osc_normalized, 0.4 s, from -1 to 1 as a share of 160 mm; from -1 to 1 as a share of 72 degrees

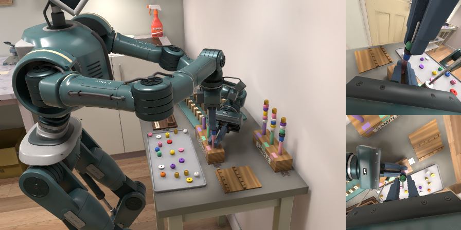R 480 -88 932, 0 -1 -100, -5 -100 0, 20. L 485 -88 865, -44 -83 -34, -88 47 0, 11. Base. Camera 423 -1051 1478, -6 88 -47, 100 4 -6

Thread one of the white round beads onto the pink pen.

[-0.035, -0.003, 0.001, 0.000, 0.000, 0.000, 0.44, 0.000, 0.000, 0.000, 0.000, 0.000, 0.000, 0.99, 0.000, 0.000, 0.000]
